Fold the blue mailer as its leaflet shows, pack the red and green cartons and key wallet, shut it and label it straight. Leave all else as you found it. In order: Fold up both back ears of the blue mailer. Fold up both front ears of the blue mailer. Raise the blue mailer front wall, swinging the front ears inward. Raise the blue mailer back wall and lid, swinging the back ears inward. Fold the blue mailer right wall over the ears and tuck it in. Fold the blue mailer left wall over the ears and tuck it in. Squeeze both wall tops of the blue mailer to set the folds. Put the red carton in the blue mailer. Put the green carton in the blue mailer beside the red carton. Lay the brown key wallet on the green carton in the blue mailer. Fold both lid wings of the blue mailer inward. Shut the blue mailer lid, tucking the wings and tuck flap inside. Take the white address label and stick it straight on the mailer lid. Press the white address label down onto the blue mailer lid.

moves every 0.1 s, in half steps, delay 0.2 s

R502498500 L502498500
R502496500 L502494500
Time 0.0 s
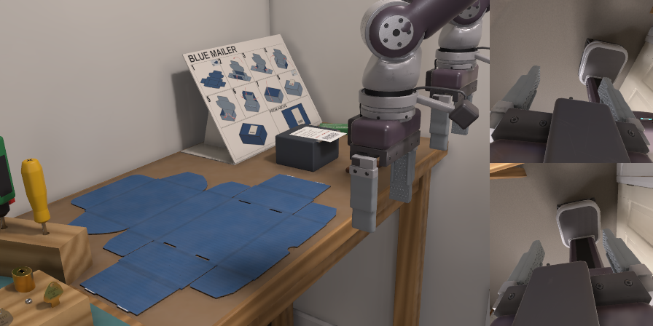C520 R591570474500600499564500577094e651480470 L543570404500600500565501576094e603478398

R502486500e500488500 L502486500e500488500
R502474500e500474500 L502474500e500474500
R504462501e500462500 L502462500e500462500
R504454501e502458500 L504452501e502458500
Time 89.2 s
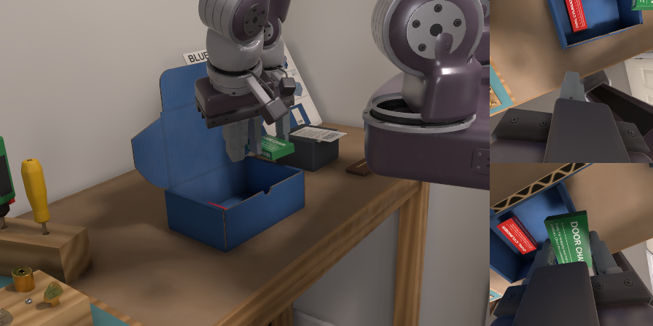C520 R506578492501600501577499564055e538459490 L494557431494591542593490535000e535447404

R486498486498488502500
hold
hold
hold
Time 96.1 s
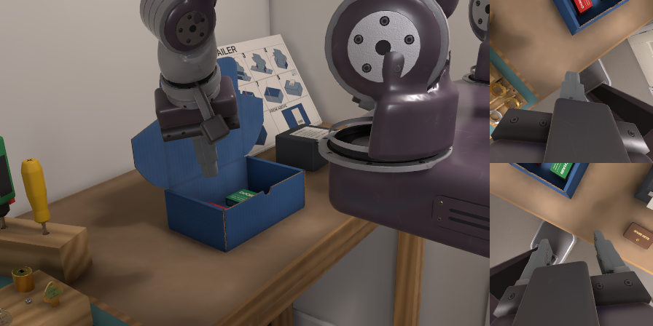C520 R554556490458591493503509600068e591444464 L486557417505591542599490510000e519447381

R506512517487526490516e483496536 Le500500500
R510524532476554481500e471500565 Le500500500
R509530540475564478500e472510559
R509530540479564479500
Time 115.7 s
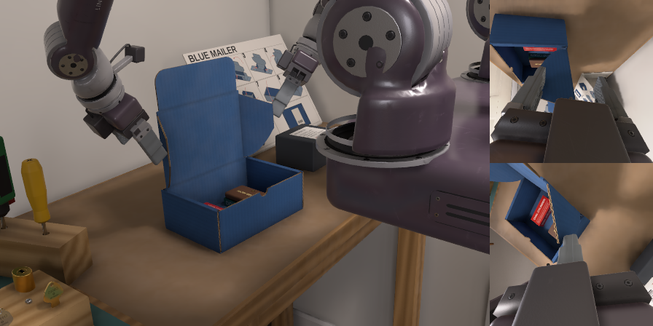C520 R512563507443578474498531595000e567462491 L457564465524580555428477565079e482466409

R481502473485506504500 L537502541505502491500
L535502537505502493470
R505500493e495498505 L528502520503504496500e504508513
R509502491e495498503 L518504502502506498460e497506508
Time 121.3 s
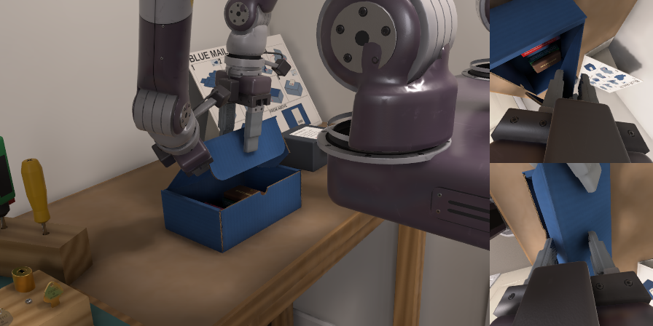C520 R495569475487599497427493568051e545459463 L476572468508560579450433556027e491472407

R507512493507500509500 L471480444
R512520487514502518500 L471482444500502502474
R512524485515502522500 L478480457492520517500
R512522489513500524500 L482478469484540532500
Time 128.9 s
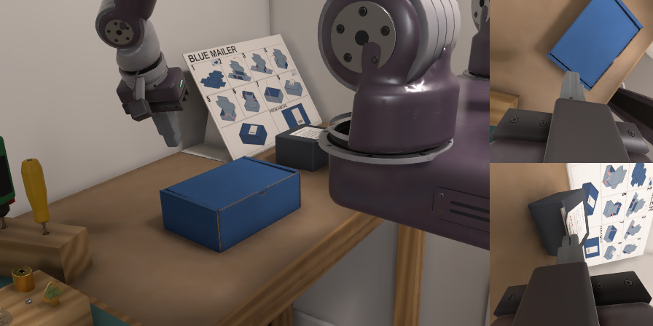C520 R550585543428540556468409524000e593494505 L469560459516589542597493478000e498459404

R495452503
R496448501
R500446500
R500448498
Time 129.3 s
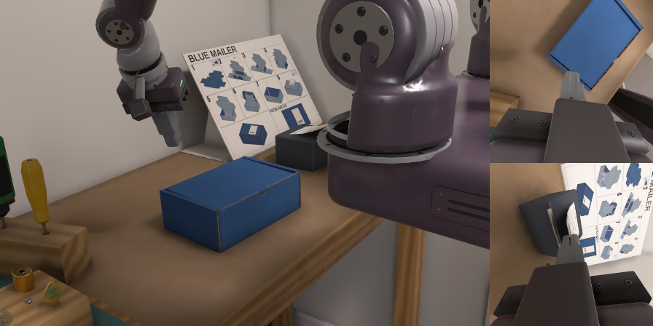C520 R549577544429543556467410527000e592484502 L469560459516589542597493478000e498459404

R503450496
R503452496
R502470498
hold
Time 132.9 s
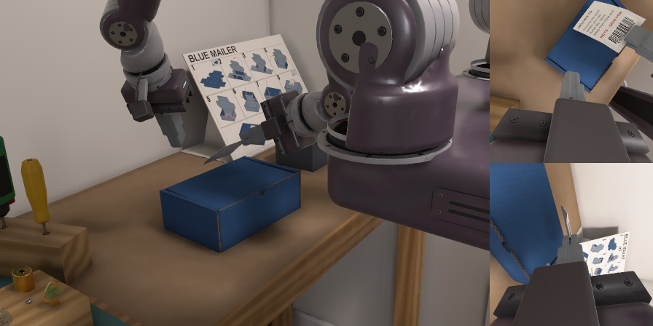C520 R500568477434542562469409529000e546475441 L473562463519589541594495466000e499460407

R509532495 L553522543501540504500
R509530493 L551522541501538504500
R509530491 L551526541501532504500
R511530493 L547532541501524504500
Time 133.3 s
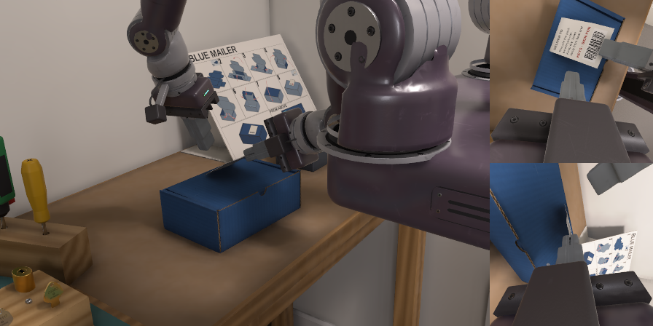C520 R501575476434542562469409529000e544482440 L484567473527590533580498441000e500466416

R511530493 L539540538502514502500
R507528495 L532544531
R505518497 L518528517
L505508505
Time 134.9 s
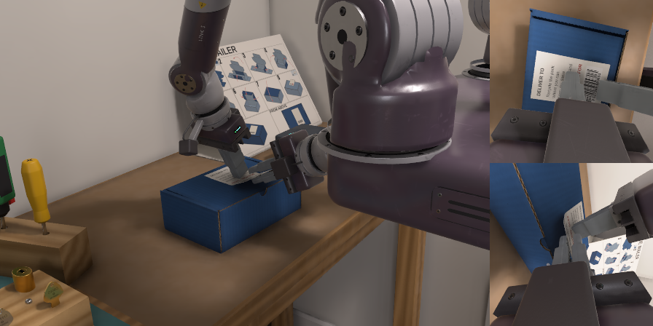C520 R502582475434542562469409529008e542490439 L495585484529590531573500432000e502480428

R509492493491502491500
R518486486484502484500 L502508498
R526484487482500481500 L502496498
R529484496484500482540 L502484498498500500540
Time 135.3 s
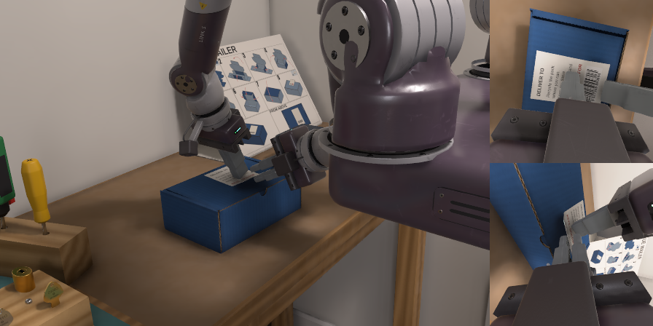C520 R505581473437550559464414535008e543483439 L495585484529590531573500432000e502480428

R537480513488500486540 L502482500500500500540
R548476531491500489540 L502492498502500502540
R559474542491500491540 L504510499509500509511
R559476544491500491538 L502520498514500516500
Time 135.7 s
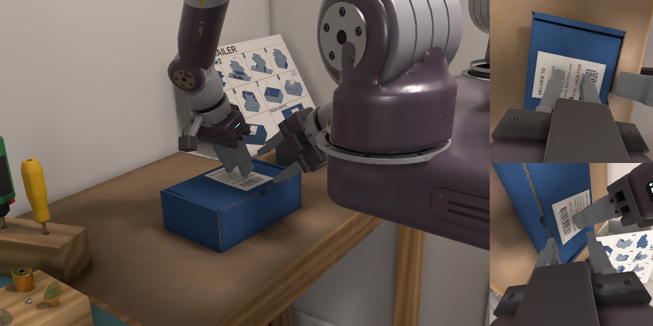C520 R512577476443562553454422543056e549472444 L495583484529591531573500432040e503478427

R538484529 L502516498
R515494510 L502510498502500502500
R500500502 L502510500488500486500
L500508500479500477500
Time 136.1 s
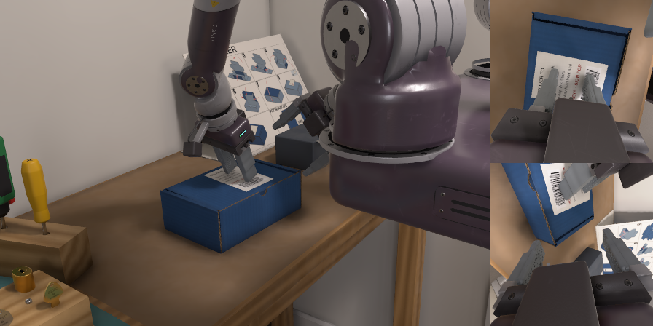C520 R521573482445567550451425545094e554467452 L495585484523590537573510432042e504479426

L500496500487500488500
L502486498502500502540
L502486498
L503490496
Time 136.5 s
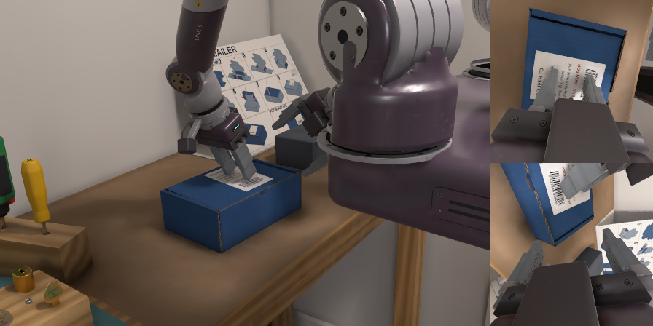C520 R520574482446567551451426546094e554467452 L495584484530591530573498432051e502479428

L502496498500500502500
L500500500502500502500
L500512500507500507500
L500520498511500512500
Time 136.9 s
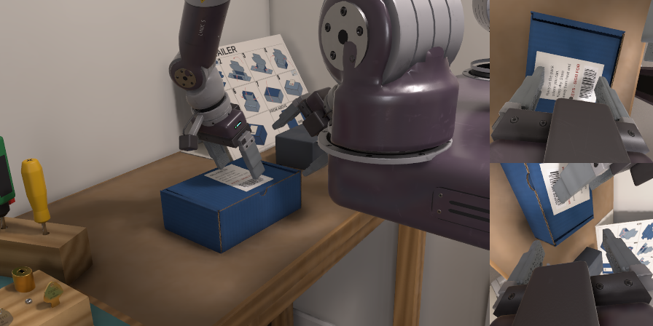C520 R520574482445567551451425545094e554467452 L495583484529591531573500431082e503478428

L503514496507500509500
L503510496502500502500
L502510498491500491500
L502510500484500484500
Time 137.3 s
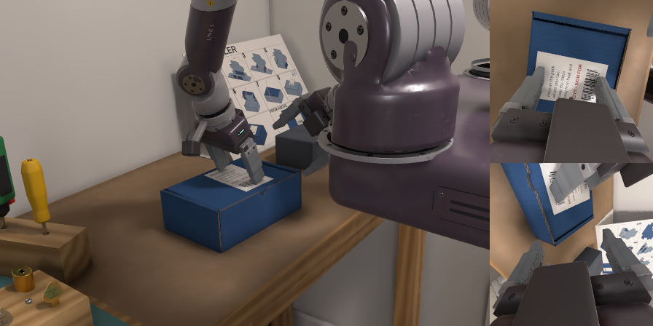C520 R521574482445567551451425545094e554467452 L495585484524590535573507432081e504479427

L502508500487500488500
hold
hold
hold
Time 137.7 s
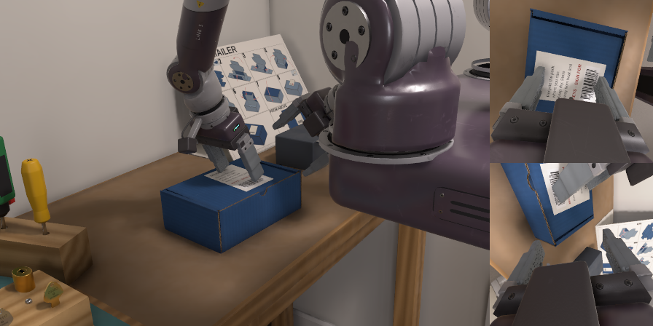C520 R521574482445567551451425545094e554467452 L495585484530591529573498432081e501480429

hold
L502512498497500495500
R498500502
hold
R498500502
R498500502
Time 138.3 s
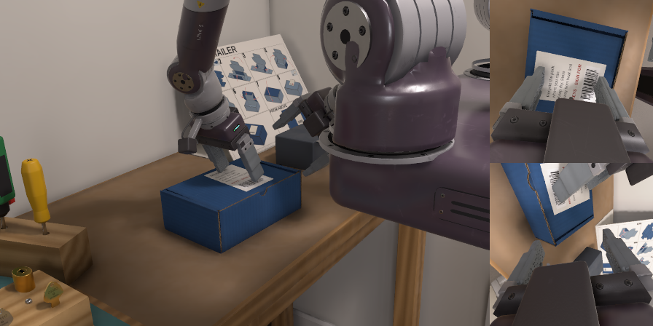C520 R520574482445567551451425545094e554467452 L495585484530591530573498432081e501480429

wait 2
L502494498
L501474496498500498513
L488442484502500500500
L474420466504498503500
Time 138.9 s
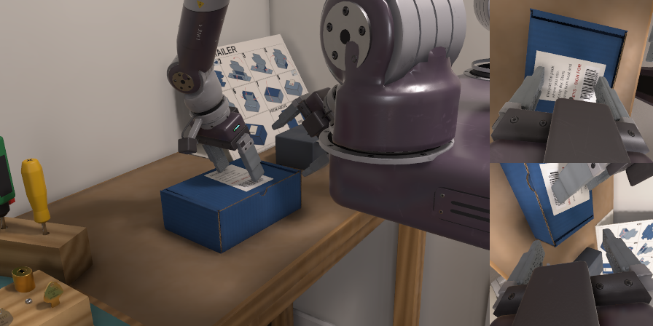C520 R520574482446567551451425545094e554467452 L495584484531591529573497432082e502478428

R505496495500500500500 L462422452502488502500
R503498496 L449436445500476498500
L436454439499462494500
L426464433499452494500
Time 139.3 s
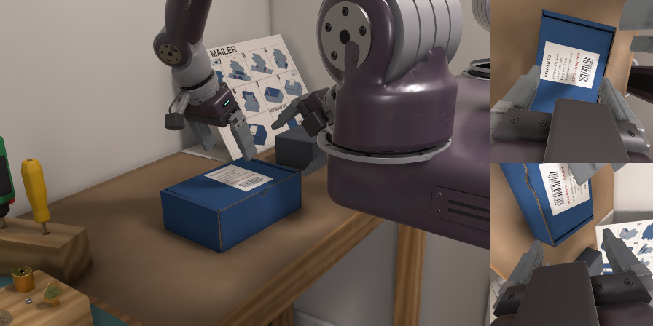C520 R520574482445567551451426546094e554467452 L488569477527590533577500436094e501466418

L423468429499448494500
L429470432499450494500
L456482456499468496500
L486494482
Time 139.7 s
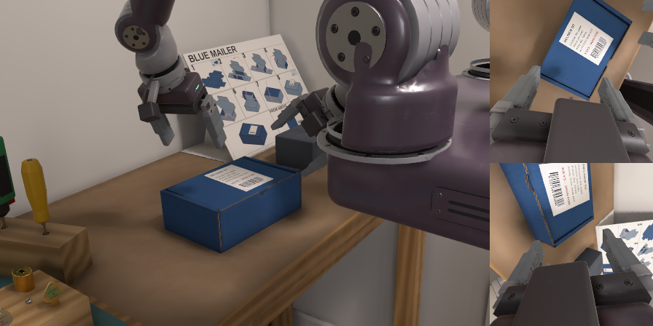C520 R520574482446567551451426546094e554467452 L472561463519589541594495467094e498460405

L500498498498498500500
hold
hold
hold
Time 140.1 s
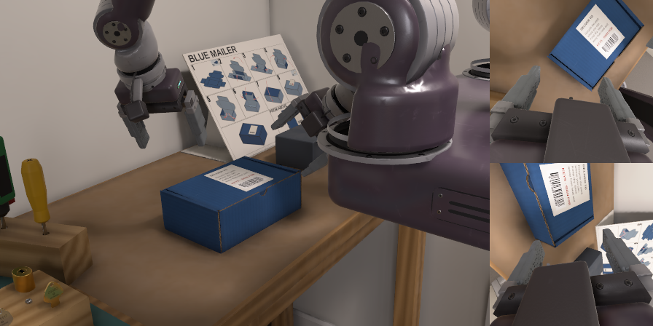C520 R520574482446567551451426546094e554467452 L468560459516589542597494476094e498459404

hold
hold
hold
hold
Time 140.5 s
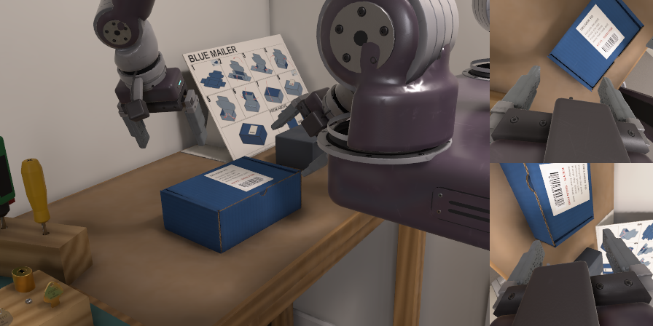C520 R520574482446567551451426546094e554467452 L468560459516589542597494476094e498459404

hold
hold
hold
hold
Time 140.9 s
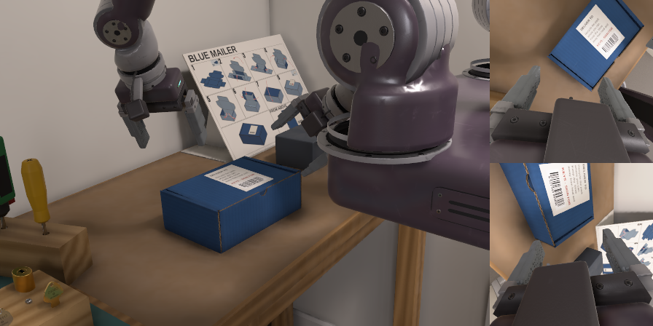C520 R520574482446567551451426546094e554467452 L468560459516589542597494476094e498459404

hold
hold
hold
hold
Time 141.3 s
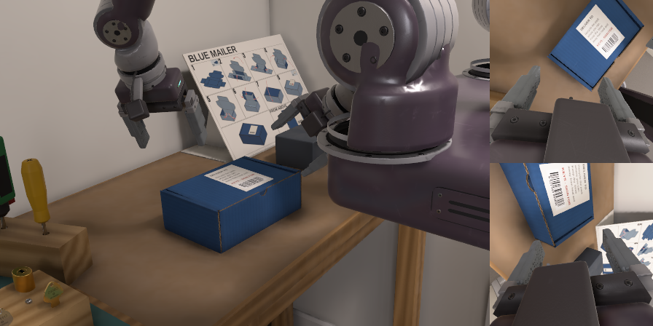C520 R520574482446567551451426546094e554467452 L468560459516589542597494476094e498459404

done
